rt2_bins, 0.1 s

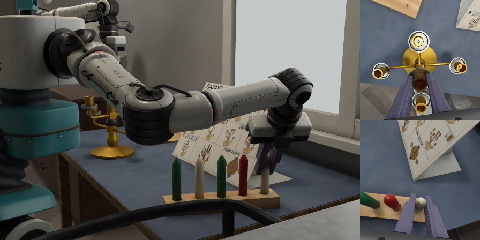R 310 -565 91, 40 40 -82, 70 -71 0, 19. L 410 62 240, 0 0 -100, -13 -99 0, 28. Base. Camera -581 -980 401, 78 59 -19, 60 -80 0

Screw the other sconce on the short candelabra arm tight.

0 128 128 128 128 128 128 255 128 128 128 128 128 127 167 128 128 128
